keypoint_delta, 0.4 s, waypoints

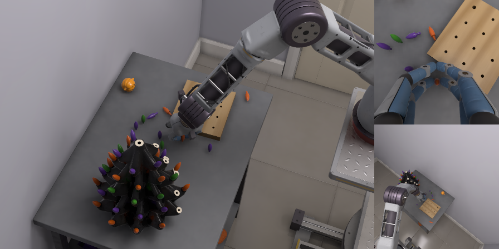R 49 1508 1134, -13 91 40, 95 0 32, 0, tips 18 -7 146, 18 6 147, -18 14 146, -18 -13 146. Camera 1545, 4 79 61, 100 -4 0

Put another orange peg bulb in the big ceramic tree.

R502461493501500502502500500t500504499i500494498m500496499r500504499
